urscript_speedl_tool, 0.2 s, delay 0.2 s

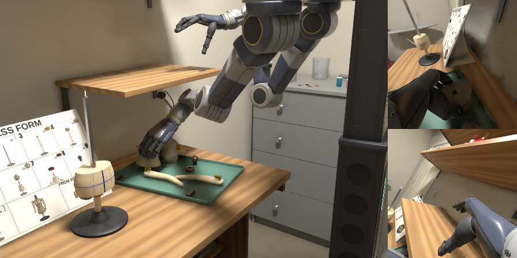R -10 96 1344, -61 74 -27, -74 -66 -12, 96, tips 15 -12 123, 21 106 124, 4 106 125, -13 107 122, -28 104 102. L -178 478 1284, -43 88 20, 49 4 87, 54, tips 15 -9 124, 21 -79 126, 4 -78 125, -12 -73 121, -28 -75 109. Base. Camera 560, -1 30 95, 100 3 0

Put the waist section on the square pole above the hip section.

speedl(in_tool([-0.001, -0.001, -0.001, 0.00, 0.00, 0.00]), a=5) # right
rq_move(0) # right
set_thumb([0.000, 0.000, 0.000]) # right
set_index([0.000, 0.000, 0.000]) # right
set_middle([0.000, 0.000, 0.000]) # right
set_ring([0.000, 0.000, 0.000]) # right
set_little([0.000, 0.000, 0.000]) # right
speedl(in_tool([-0.098, -0.013, -0.104, 0.08, 0.05, 0.69]), a=5) # left
rq_move(150) # left
set_thumb([0.000, 0.000, 0.000]) # left
set_index([0.000, 0.000, 0.000]) # left
set_middle([0.000, 0.000, 0.000]) # left
set_ring([0.000, 0.000, 0.000]) # left
set_little([0.000, 0.000, 0.000]) # left
set_base([0.000, 0.000, 0.00])
